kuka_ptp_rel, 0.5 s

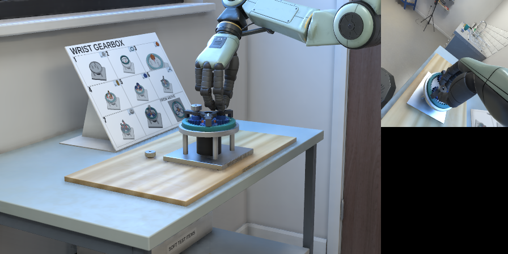R joints 4 6 97 39 -107 -91, 465 90 143, 0 1 -100, -11 99 1, 18, tips 19 37 148, 31 75 150, 8 75 149, -13 49 79. Torso joints 820. Camera -422 1288 451, 62 -75 -24, -78 -63 -2

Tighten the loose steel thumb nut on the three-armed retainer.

PTP_REL {A1 -1.93, A2 -14.01, A3 14.82, A4 -10.24, A5 26.55, A6 39.21}
GRIP(0.8)
SET_thumb({thumb_x 1.8, thumb_y 13.8, thumb_z -5.7})
SET_index({index_x -0.6, index_y -7.5, index_z -3.1})
SET_middle({middle_x 0.0, middle_y -7.1, middle_z -3.0})
SET_ring({ring_x 0.0, ring_y 0.6, ring_z -5.1})
